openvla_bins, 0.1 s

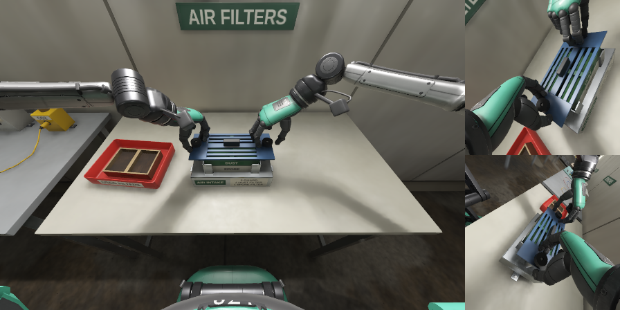R 108 -40 468, 0 64 77, -100 5 -4, 42, tips 15 18 124, 24 75 125, 6 75 126, -10 40 66, -21 39 60. L -109 -37 468, -1 65 76, -53 63 -56, 42, tips 15 -18 124, 24 -75 125, 6 -75 125, -10 -40 66, -21 -39 59. Base. Head 0 41. Camera 1273, 0 -65 -76

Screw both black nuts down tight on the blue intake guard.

128 128 128 128 102 98 111 128 128 128 128 128 128 128 128 128 128 128 128 128 128 128 128 128 128 130 103 98 112 128 128 128 128 128 128 128 128 128 128 128 128 128 128 128 128 128 128 128 128
